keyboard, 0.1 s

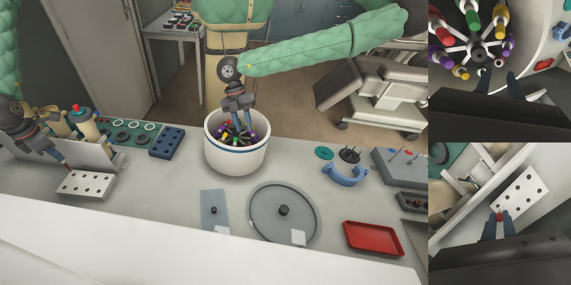R -530 521 436, 10 99 11, 79 -2 -61, 15. L 113 484 545, 29 87 -40, 84 -43 -33, 33. Base. Camera 1429, 0 72 70, 100 -1 0

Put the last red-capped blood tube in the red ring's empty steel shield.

R> d18 r14 s3 k1 x15 L> d8 r6 s15 i1 j1 z11
